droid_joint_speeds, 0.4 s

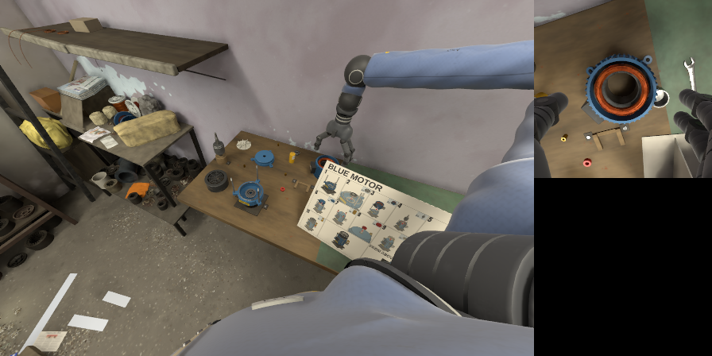R joints 119 69 -128 112 -76 5 -75, 633 -534 135, 0 0 -100, -91 -42 0, 133, tips 0 -79 177, 15 77 178, -15 76 178. Torso joints 750. Base. Head -20 49. Camera 129 -36 712, 62 -22 -76, -34 -94 0

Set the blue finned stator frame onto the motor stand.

[-0.02, 0.01, 0.01, -0.01, 0.00, 0.00, 0.10, 0.13, 0.000, 0.000, 0.000, 0.000, 0.000, 0.000, 0.000, 0.000, 0.000, 0.000, 0.000, 0.000, 0.000, 0.00, 0.00]
